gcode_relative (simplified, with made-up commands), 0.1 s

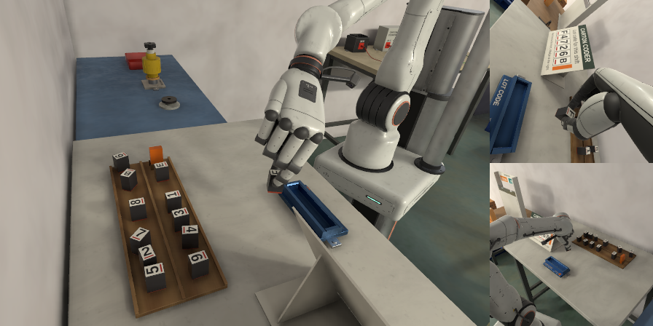R 544 24 962, 29 -16 -94, 68 73 9, 5, tips 21 48 176, 22 85 177, 10 64 89, -15 61 79, -31 60 72. Base. Camera 966 332 1316, -61 -58 -54, -72 69 7

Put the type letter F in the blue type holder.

G91 G1 X-9.2 Y14.7 Z-2.1 A-0.7 B0.7 C4.1 S0.0
